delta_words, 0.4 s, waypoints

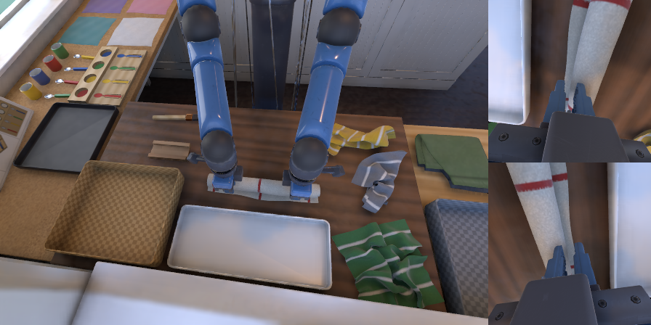R -87 669 291, 0 100 0, -14 0 -99, 16. L 110 669 264, 0 100 1, 14 -1 99, 15. Base. Camera 1540, -6 87 49, 100 6 0

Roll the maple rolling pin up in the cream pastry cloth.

R left 2 down 4 near 16 tipaway 0 close 1 L left 1 down 5 near 16 tipaway 0 close 1 B500500500
